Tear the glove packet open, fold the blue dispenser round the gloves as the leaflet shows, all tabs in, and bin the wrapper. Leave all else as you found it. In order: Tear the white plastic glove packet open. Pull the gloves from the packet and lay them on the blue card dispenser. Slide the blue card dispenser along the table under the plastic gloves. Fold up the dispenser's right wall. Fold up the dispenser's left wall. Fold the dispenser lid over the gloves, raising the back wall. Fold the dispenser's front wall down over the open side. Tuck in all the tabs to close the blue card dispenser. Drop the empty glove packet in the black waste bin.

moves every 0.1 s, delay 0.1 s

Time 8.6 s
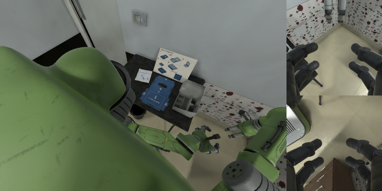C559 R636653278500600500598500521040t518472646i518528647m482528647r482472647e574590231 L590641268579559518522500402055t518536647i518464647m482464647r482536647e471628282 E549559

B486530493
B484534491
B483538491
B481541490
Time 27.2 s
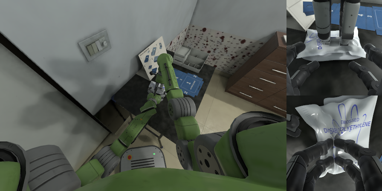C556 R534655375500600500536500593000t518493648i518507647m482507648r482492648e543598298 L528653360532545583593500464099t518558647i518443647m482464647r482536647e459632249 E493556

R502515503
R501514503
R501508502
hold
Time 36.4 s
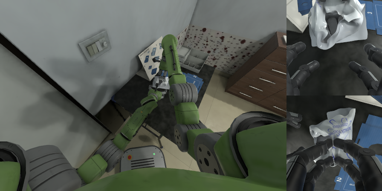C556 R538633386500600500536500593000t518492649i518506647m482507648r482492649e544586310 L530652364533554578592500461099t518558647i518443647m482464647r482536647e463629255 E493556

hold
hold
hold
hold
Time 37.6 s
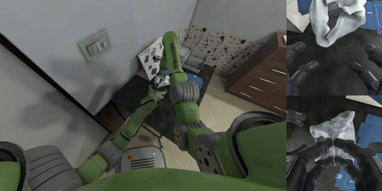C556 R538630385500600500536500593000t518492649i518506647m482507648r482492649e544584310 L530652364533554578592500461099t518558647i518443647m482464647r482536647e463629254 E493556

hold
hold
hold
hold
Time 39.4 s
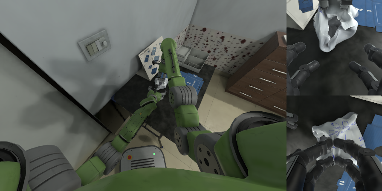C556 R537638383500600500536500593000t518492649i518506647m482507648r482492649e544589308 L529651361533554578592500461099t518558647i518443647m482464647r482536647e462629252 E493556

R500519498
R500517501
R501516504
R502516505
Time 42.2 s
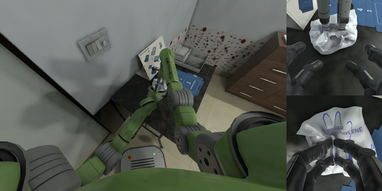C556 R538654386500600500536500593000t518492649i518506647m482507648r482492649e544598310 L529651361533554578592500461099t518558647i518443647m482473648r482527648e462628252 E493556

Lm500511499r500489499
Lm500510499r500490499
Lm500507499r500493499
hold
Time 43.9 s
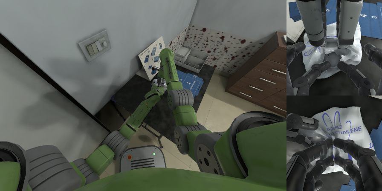C556 R538654387500600500536500593000t518492649i518506647m482507648r482492649e544597310 L536655377533554577592500461099t518558647i518443647m482487647r482513647e470625265 E493556

R500495501 L503506506
R500496500 L502507505
L501507504
R499499499 L500505502
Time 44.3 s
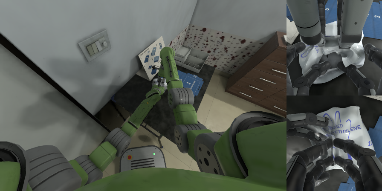C556 R539652388500600500536500593000t518492649i518506647m482507648r482492649e544596311 L537659380533554578592500461099t518558647i518443647m482487647r482513647e472624268 E493556

hold
hold
hold
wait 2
R501498501 L499497502
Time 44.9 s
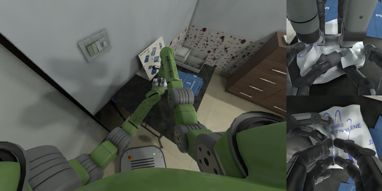C556 R539652388500600500536500593000t518492649i518506647m482507648r482492649e544596311 L537660381533554577592500461099t518558647i518443647m482487647r482513647e472624269 E493556

R501498503 L498495506
R501498504 L498497508
R501498504 L499500508
R501498502 L500500505
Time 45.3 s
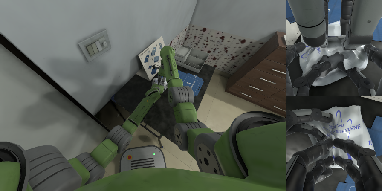C556 R540652389500600500536500593000t518492649i518506647m482507648r482492649e545595312 L537659384533554578592500461099t518558647i518443647m482487647r482513647e473624271 E493556

hold
hold
hold
hold
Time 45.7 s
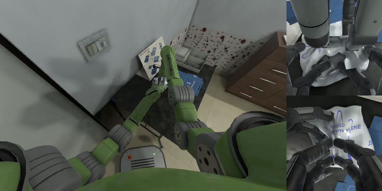C556 R540651390500600500536500593000t518492649i518506647m482507648r482492649e545595313 L537659385533554578592500461099t518558647i518443647m482487647r482513647e473623272 E493556

hold
Lm500493500r500507500
hold
Lm500492500r500508500
Lm500492500r500509500
Lm500493500
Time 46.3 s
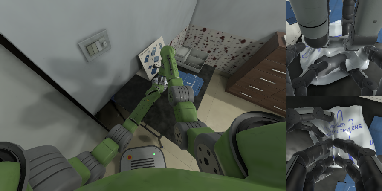C556 R540651390500600500536500593000t518492649i518506647m482507648r482492649e545595313 L537659385533554578592500461099t518558647i518443647m482481647r482519647e473623272 E493556

hold
hold
hold
hold
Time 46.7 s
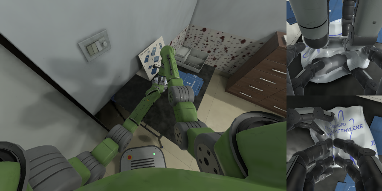C556 R540651390500600500536500593000t518492649i518506647m482507648r482492649e545595313 L537659385533554578592500461099t518558647i518443647m482475647r482525646e473623272 E493556

hold
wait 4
L496496501t500502500
L494495502
L494499503
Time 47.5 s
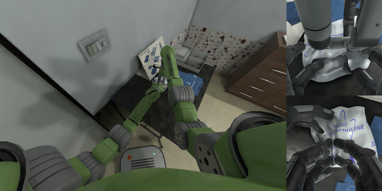C556 R540651390500600500536500593000t518492649i518506647m482507648r482492649e545595313 L536659385533554578592500461100t518559647i518443647m482474647r482526646e473623272 E493556

L495505503
L497509502
L499510500
hold
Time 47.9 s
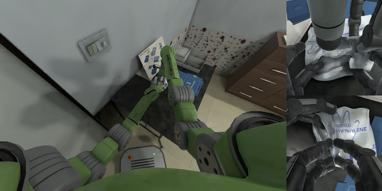C556 R540652390500600500536500593000t518492649i518506647m482507648r482492649e545595313 L535661387533554578592500461101t518560647i518443647m482475646r482526646e473623273 E493556

L498506498
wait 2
Lm500503501r500497501
Lm500506498r500494498
Lm500506498r500494498
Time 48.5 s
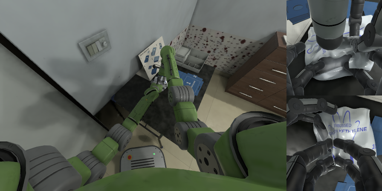C556 R540651390500600500536500593000t518492649i518506647m482507648r482492649e545595313 L535661387533553578592500461101t518560647i518443647m482476647r482526647e473623273 E493556

Lm500506498r500494498
Lm500506498r500494498
Lm500506498r500494498
Lm500506498r500494498
Lm500506498r500494498
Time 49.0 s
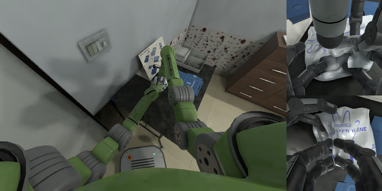C556 R540651390500600500536500593000t518492649i518506647m482507648r482492649e545595313 L535661387533553578592500461101t518560647i518443647m482481644r482522644e473623273 E493556

Lm500506498r500494498
Lm500506498r500494498
Lm500506498r500494498
Lm500506498r500494498
Lm500506498r500494498
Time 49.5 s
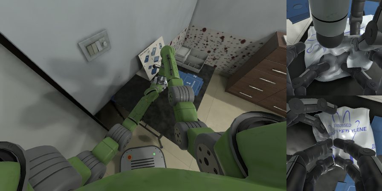C556 R540651390500600500536500593000t518492649i518506647m482507648r482492649e545595313 L535661387533554578592500461101t518560647i518443647m482486642r482519643e473623273 E493556

Lm500506498r500494498
Lm500506498r500494498
Lm500506497
Lr500494498
Lm500506497
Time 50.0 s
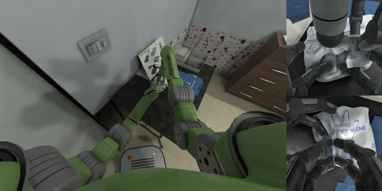C556 R540651390500600500536500593000t518492649i518506647m482507648r482492649e545595313 L535661387533554578592500461101t518560647i518443647m482490641r482517642e473623273 E493556

Lr500494498
Lm500506497
Lr500494498
hold
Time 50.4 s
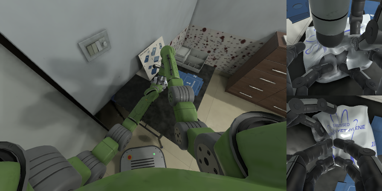C556 R540651390500600500536500593000t518492649i518506647m482507648r482492649e545595313 L535661387533554578592500461101t518560647i518443647m482492639r482516641e473624273 E493556

Lm500505498
hold
Lt500498500m500509497r500490497
L499502498
L498502497t500499500m500509496
Lm500509496r500490497
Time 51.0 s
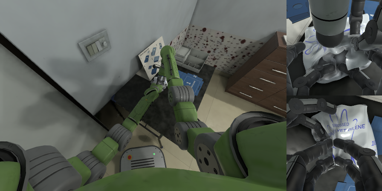C556 R540651390500600500536500593000t518492649i518506647m482507648r482492649e545595313 L535661387533554578592500461099t518558647i518443647m482496639r482515641e473623273 E493556

L499502498m500509496
Lm500509496r500490497
Lm500509495r500490496
Lm500508496r500490496
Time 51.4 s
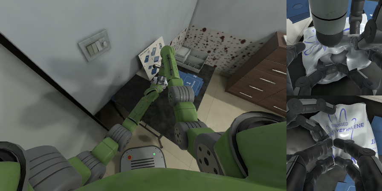C556 R540651390500600500536500593000t518492649i518506647m482507648r482492649e545595313 L535661387533554578592500461099t518558647i518443647m482500637r482511641e473624273 E493556

L498502498
L498498495
L497494492
L497490490500501500500
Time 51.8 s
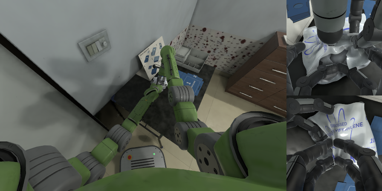C556 R540651390500600500536500593000t518492649i518506647m482507648r482492649e545595313 L535661385533554577592500461099t518558647i518443647m482501637r482511641e472624272 E493556

L497488490
L497488490
L497489490
L498493494
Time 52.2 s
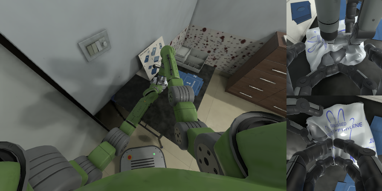C556 R540651390500600500536500593000t518492649i518506647m482507648r482492648e545595313 L533656381533554577592500460099t518558647i518443647m482501637r482511641e470624268 E493556

L499497498
L499499499
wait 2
L500498499
hold
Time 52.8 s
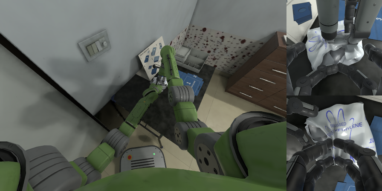C556 R540651390500600500536500593000t518492649i518506647m482507648r482492648e545595313 L533655380533554577592500460099t518558647i518443647m482501637r482511641e470624267 E493556

hold
hold
L498499497502500499500t500487500i500505500m500477509r500511505
L497498494504500498500t500482500i500510500
L497499492504500498500t500483500i500511500
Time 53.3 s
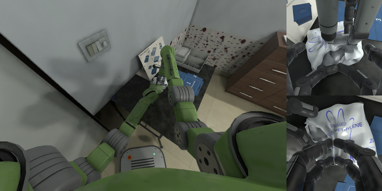C556 R540651390500600500536500593000t518492649i518506647m482507648r482492648e545595313 L533655380534553578592500460095t518555647i518444647m482497639r482512642e469625266 E493556

L497499492504500498500t500488500i500511500m500492502
L497499493505500498500t500488500i500511500
L497499493505500498500t500488500i500512500
L497499493504500498500t500488500i500512500
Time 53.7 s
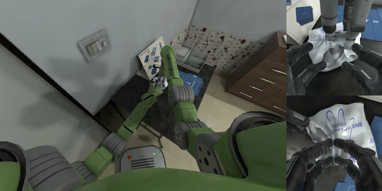C556 R540651390500600500536500593000t518492649i518506647m482507648r482492649e545595313 L532654377535547581592500460061t518534647i518458647m482478646r482522646e467627262 E493556

L497499494504500498500t500494500i500512500
L499501499503500499500t500496500i500512500
L502502505502500499500t500496499i500504499m500505499r500495499
L503503508t500490497i500509497m500513496r500487496
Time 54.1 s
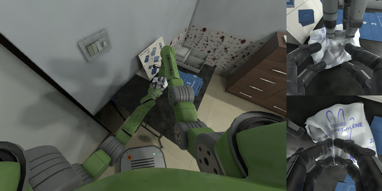C556 R540651390500600500536500593000t518492649i518506647m482507648r482492649e545595313 L531654376536542583592500460035t518524647i518472647m482478646r482522646e465629259 E493556

L503503508t500499500i500504500m500499501r500501501
R500498500 L503502507t500503501
R500497501 L502503507m500493502
R500496501 L502503507
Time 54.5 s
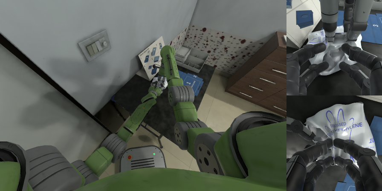C556 R540651390500600500536500593000t518492649i518506647m482507648r482492648e545595313 L533656379536541584592500460026t518520646i518478646m482481646r482519646e467629262 E493556

R501496501 L502505507r500501500
R501497501 L502505507
R500497501 L502506506
L501508503
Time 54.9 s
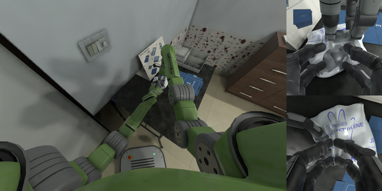C556 R540650391500600500536500593000t518492649i518506647m482507648r482492649e545593314 L534658383537541584592500460028t518522647i518478647m482478647r482522647e469628267 E493556

L500508501
L500506499
hold
L499503499m500499500
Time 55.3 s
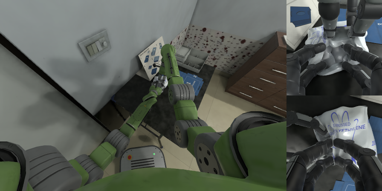C556 R540650392500600500536500593000t518492649i518506647m482507648r482492649e545593314 L535661385537540584592500460028t518522647i518478647m482478646r482522647e470628267 E493556

hold
R500499500 Lt500497500i500503500m500502500r500497500
R501498501 Lt500495500i500505500m500504500r500495500
R501498502 Lt500495500i500505500r500495500
R501498503 Lt500495500i500505500m500504500r500494500
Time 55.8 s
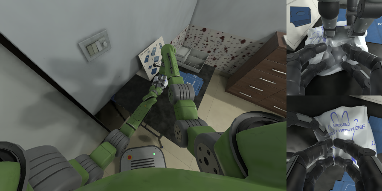C556 R541650392500600500536500593000t518492649i518506647m482507648r482492649e545593315 L535661385537540584592500460021t518518647i518482647m482480646r482520647e470628268 E493556

R501498503 Lt500495500i500505500m500505500r500494499
R501497503 Lt500495500i500505500r500493499
R501498503 Lt500495500i500505500m500505500r500494500
Lt500495500i500505500m500505500r500494500
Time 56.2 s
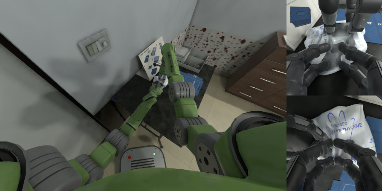C556 R541649394500600500536500593000t518492649i518506647m482507648r482492649e545592316 L535661385537540584592500460010t518513647i518487647m482483647r482516647e470628268 E493556

R500498500 Lt500495500i500505500m500506500r500493499
Lt500495500i500505500m500506500r500492499
Lt500495500i500506500m500507499r500492499
Lt500495500i500506500m500507499r500492499
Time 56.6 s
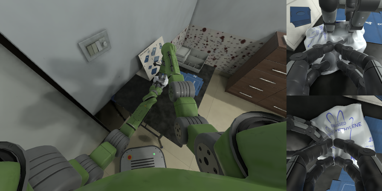C556 R541649394500600500536500593000t518492649i518506647m482507648r482492649e545592317 L535661385537540584592500460000t518507647i518492647m482486648r482513648e470628268 E493556

Lt500494499i500507499m500508499r500496498
Li500507498m500508499
Lt500492496i500512494m500510495r500486494
Lt500484492i500524487m500521489r500474488
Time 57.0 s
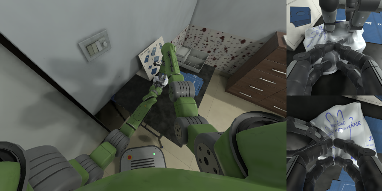C556 R541649394500600500536500593000t518492649i518506647m482507648r482492649e545592317 L535661385537540584592500460000t518505648i518493649m482490648r482512648e470628268 E493556

Lt500477486i500534478m500531481r500464480
Lt500475485i500536476m500532480r500464478
Lt500476485
hold
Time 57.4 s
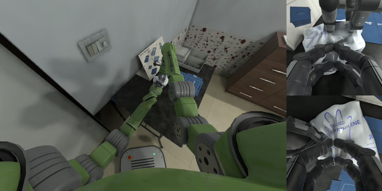C556 R541649394500600500536500593000t518492649i518506647m482507648r482492649e545592317 L535661385537540584592500460000t518503647i518494648m482491647r482508647e470628268 E493556

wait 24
L497498494499500501500t500479487i500533479m500530482r500468481
L495493489t500481489i500530482m500526485r500472484
L495489487499500501500t500484491i500527485m500523488r500475487
L495486487498500501500t500485492i500524487m500520490r500477488
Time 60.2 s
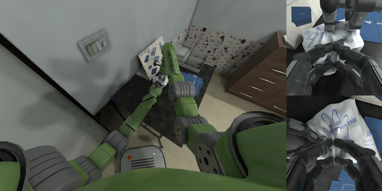C556 R541649394500600500536500593000t518492649i518506647m482507648r482492649e545591317 L534659382536541583592500460000t518503647i518493648m482491647r482507647e469628265 E493556

L495486487t500486493i500523488m500519491r500479489
L495486487498500500500t500487493i500522489m500518491r500480490
L495486486498500501500t500487494i500521490m500517492r500481491
L496486485498500501500t500488494i500520490m500516492r500482491
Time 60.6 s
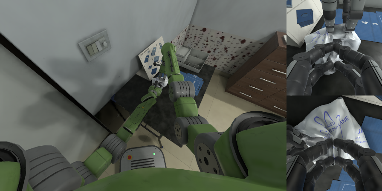C556 R541649394500600500536500593000t518492649i518506647m482507648r482492649e545592317 L532654377536544582592500460000t518504647i518493648m482491647r482508647e466628261 E493556

L495486484497499501500
L495484484497500501500i500519490m500513494r500486493
L496484485498500501500m500512494
L496486486498500501500i500519491
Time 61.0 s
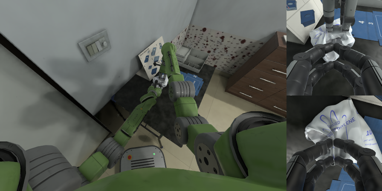C556 R541649394500600500536500593000t518492649i518506647m482507648r482492649e545591317 L530648371535548581592500460000t518504647i518493648m482494646r482505646e464627257 E493556

L497491491t500497498i500507496m500502499r500496498
Lt500500498i500504497m500499500r500499499
Lt500499498m500501499r500498499
Lt500496498i500507497m500504498r500495498
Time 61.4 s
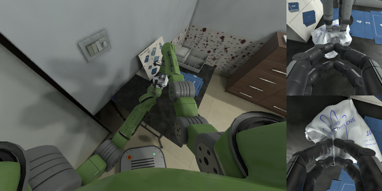C556 R541649394500600500536500593000t518492649i518506647m482507648r482492649e545591317 L529644367535549580592500460000t518505647i518493648m482492646r482505647e463626255 E493556

L500500500t500496498i500506497r500495498
L500502503t500503499i500500498m500498499r500502499
L501505507t500514500i500488500m500488501r500513500
L501507509t500518500i500480500m500482501r500521500
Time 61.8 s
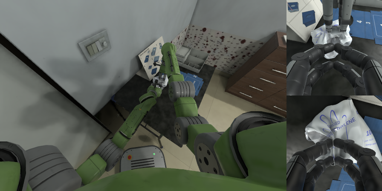C556 R541649394500600500536500593000t518492649i518506647m482507648r482492649e545591317 L529645368535550580592500460000t518507646i518493647m482492646r482505646e463626256 E493556

L501507509501500500500t500517501i500482501
L501507508t500509500i500489500
L501506508501500499500
L501506508i500499500
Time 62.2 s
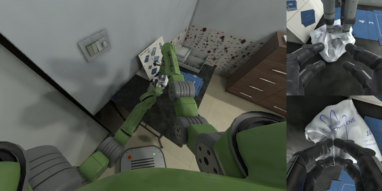C556 R541649394500600500536500593000t518492649i518506647m482507648r482492649e545591317 L530648372535549580592500460037t518527647i518474647m482474647r482525646e465626259 E493556

L501506508501500500500
L501507508501500500500t500499500i500501500
L501506508501500499500
L501503505
